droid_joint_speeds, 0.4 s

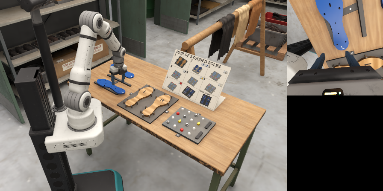R joints -56 25 119 4 42 -63, 293 361 98, -9 -6 -99, 89 44 -11, 68. Torso joints 552. Base. Camera 228 -1059 1022, 14 79 -59, 99 -17 0

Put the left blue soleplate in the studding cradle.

[-0.30, 0.37, -0.46, 0.00, 0.11, 0.00, 0.38, 0.000, 0.000, 0.000, 0.000]
